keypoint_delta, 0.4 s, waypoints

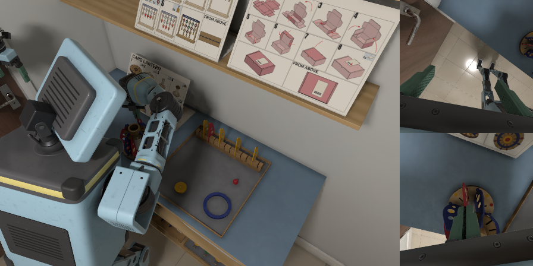R -309 986 950, 0 100 0, 99 0 -10, 3. L -747 694 889, -1 100 0, 97 1 -26, 110. Base. Camera 1157, 0 76 65, 100 0 0

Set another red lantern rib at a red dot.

R499500487504500500495500501 L500500500 B500500500
